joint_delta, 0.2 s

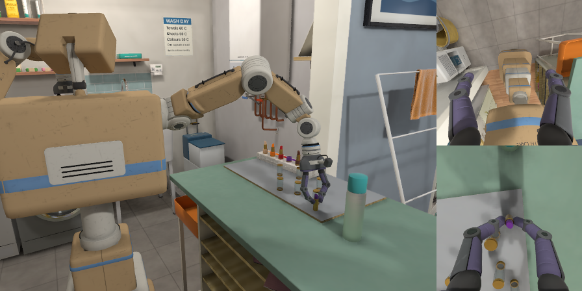R joints 50 137 -115 84 -49 23 -48, -219 -679 50, -26 0 -97, 2 100 0, 11, tips 0 -14 146, 0 14 146. L joints 144 -12 -129 63 -74 67 -113, 404 70 284, 0 0 -100, 0 -100 0, 126, tips 0 75 146, 0 -74 147. Torso joints 479. Base. Camera -961 -63 501, 90 -34 -27, -36 -93 -2

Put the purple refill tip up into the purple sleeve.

R500500500501500500500489t500509496i500488495 B500500500
